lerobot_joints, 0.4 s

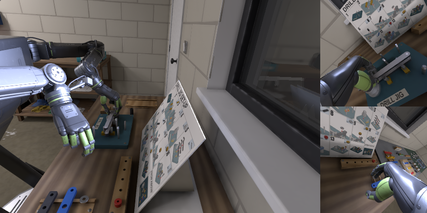R joints 107 55 -110 126 -119 96 -65, 439 -272 124, 0 0 -100, 71 -70 0, 47, tips 15 16 124, 24 78 125, 6 78 126, -10 40 66, -22 39 59. L joints 91 27 -100 116 48 -81 93, 467 37 79, 2 1 -100, -100 4 -2, 10, tips 15 -35 123, 22 -60 125, 7 -60 124, -10 -43 56, -22 -41 51. Torso joints 421. Base. Camera 638 -717 478, 7 90 -43, 100 -5 6
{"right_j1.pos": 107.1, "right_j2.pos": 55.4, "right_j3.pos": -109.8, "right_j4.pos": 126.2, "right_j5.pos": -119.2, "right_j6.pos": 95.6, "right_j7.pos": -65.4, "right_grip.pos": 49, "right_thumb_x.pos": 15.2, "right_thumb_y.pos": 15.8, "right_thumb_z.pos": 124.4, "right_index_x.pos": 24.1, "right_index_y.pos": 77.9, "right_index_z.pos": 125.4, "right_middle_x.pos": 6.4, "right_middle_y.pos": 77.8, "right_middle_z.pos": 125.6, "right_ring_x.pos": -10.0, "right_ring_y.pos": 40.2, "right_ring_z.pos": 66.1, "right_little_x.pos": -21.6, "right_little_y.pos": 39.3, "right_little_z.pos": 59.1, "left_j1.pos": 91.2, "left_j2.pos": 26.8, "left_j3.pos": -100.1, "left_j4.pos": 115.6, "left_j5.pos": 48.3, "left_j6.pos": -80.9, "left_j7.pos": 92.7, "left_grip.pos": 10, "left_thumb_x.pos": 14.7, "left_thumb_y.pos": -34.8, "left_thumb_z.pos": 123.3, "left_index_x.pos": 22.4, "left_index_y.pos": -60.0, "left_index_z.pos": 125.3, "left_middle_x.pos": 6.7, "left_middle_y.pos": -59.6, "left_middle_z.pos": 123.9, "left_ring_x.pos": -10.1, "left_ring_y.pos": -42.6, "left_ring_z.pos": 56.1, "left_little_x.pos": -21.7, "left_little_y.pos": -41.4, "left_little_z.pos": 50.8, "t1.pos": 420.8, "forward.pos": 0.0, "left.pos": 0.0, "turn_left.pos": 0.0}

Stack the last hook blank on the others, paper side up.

{"right_j1.pos": 107.1, "right_j2.pos": 55.4, "right_j3.pos": -109.8, "right_j4.pos": 126.2, "right_j5.pos": -119.2, "right_j6.pos": 95.7, "right_j7.pos": -65.4, "right_grip.pos": 49, "right_thumb_x.pos": 15.3, "right_thumb_y.pos": 15.3, "right_thumb_z.pos": 124.4, "right_index_x.pos": 24.2, "right_index_y.pos": 78.2, "right_index_z.pos": 125.5, "right_middle_x.pos": 6.4, "right_middle_y.pos": 77.7, "right_middle_z.pos": 125.6, "right_ring_x.pos": -10.0, "right_ring_y.pos": 40.2, "right_ring_z.pos": 65.9, "right_little_x.pos": -21.1, "right_little_y.pos": 39.2, "right_little_z.pos": 58.5, "left_j1.pos": 90.3, "left_j2.pos": 27.4, "left_j3.pos": -100.3, "left_j4.pos": 115.4, "left_j5.pos": 47.9, "left_j6.pos": -79.4, "left_j7.pos": 91.9, "left_grip.pos": 0, "left_thumb_x.pos": 18.3, "left_thumb_y.pos": -66.7, "left_thumb_z.pos": 107.4, "left_index_x.pos": 20.5, "left_index_y.pos": -40.8, "left_index_z.pos": 117.0, "left_middle_x.pos": 5.3, "left_middle_y.pos": -45.7, "left_middle_z.pos": 116.5, "left_ring_x.pos": -10.2, "left_ring_y.pos": -42.8, "left_ring_z.pos": 55.8, "left_little_x.pos": -21.1, "left_little_y.pos": -40.9, "left_little_z.pos": 51.6, "t1.pos": 420.8, "forward.pos": 0.1, "left.pos": 0.2, "turn_left.pos": 0.0}
